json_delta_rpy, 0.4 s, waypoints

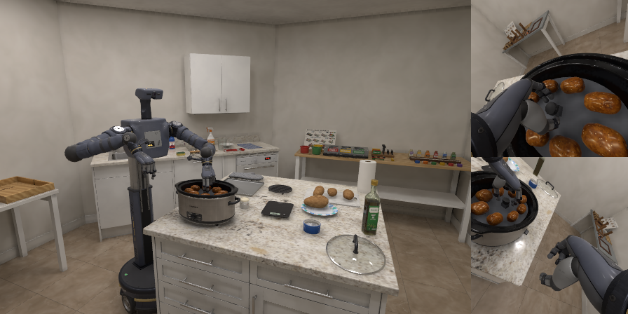R 520 -291 288, 0 -1 -100, 97 26 0, 22, tips 15 21 124, 15 73 126, 7 43 74, -10 40 66, -21 39 59. L 656 -11 174, 0 -1 -100, -78 62 0, 40, tips 15 -19 124, 24 -74 125, 7 -74 125, -10 -40 61, -21 -39 56. Base. Camera 1795 -1041 715, -64 73 -22, 75 66 0

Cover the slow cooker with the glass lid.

{"right": {"position": {"x": 0.0, "y": 0.1, "z": 0.1}, "thumb": {"thumb_x": -0.1, "thumb_y": 0.1, "thumb_z": 0.0}, "index": {"index_x": 0.0, "index_y": -0.2, "index_z": 0.0}, "middle": {"middle_x": 0.0, "middle_y": 0.1, "middle_z": 0.2}, "ring": {"ring_x": -0.1, "ring_y": -0.1, "ring_z": -0.1}, "little": {"little_x": -0.5, "little_y": -0.1, "little_z": -0.5}}, "left": {"position": {"x": -1.3, "y": 5.6, "z": 112.5}, "rotation": {"roll": -0.1, "pitch": -0.1, "yaw": -1.0}, "grip": 0.41, "thumb": {"thumb_x": -0.3, "thumb_y": -0.5, "thumb_z": 0.1}, "index": {"index_x": -0.1, "index_y": 0.5, "index_z": 0.3}, "middle": {"middle_x": 0.0, "middle_y": -0.8, "middle_z": 0.2}, "ring": {"ring_x": 0.0, "ring_y": 0.1, "ring_z": 4.6}, "little": {"little_x": 0.2, "little_y": 0.2, "little_z": 3.4}}}
